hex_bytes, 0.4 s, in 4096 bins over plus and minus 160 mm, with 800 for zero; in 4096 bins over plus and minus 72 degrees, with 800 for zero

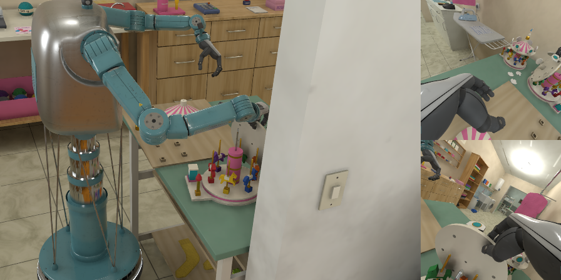R 222 833 1582, 8 91 41, 66 -36 66, 1, tips 17 39 124, 21 55 126, 2 54 125. L 46 825 2042, -24 66 -71, -93 -37 -4, 50, tips 15 -14 124, 21 -79 125, 4 -79 125. Base. Camera 1084, 4 50 87, 100 -7 0

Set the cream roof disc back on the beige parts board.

8288307E67DD7FA7F6FFF8008008007F67F67F48008008008008008008008008007B3800800800800800800800800800800800800
